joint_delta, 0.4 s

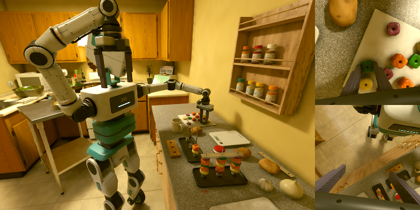R joints 169 24 -128 75 -26 115 -139, 323 -185 1383, 0 0 -100, 0 100 0, 128. L joints 99 62 -111 60 -79 81 -107, 508 540 934, 0 0 -100, -97 23 0, 35. Torso joints 391. Base. Camera 779 -590 1487, -51 79 -33, 84 54 -2

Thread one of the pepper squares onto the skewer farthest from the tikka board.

R501501500501500500500500 L529505508509492534506498 B500500500
